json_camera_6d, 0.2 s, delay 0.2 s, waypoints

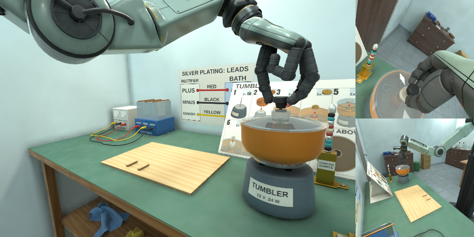R 219 -48 403, 3 99 16, 72 9 -69, 27, tips 19 33 149, 31 78 150, 8 79 150, -14 52 67. Camera 272, -4 -98 -18
{"arm": {"position": [0.219, -0.048, 0.403], "rotation": [0.693, -0.134, 0.708, 0.720, 0.088, -0.688], "gripper": 0.027, "thumb": [0.019, 0.033, 0.149], "index": [0.031, 0.078, 0.150], "middle": [0.008, 0.079, 0.150], "ring": [-0.014, 0.052, 0.067]}}

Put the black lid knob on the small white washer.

{"arm": {"position": [0.218, -0.048, 0.402], "rotation": [0.161, -0.179, 0.971, 0.986, -0.011, -0.166], "gripper": 0.036, "thumb": [0.019, 0.028, 0.149], "index": [0.031, 0.083, 0.150], "middle": [0.008, 0.084, 0.150], "ring": [-0.013, 0.048, 0.076]}}
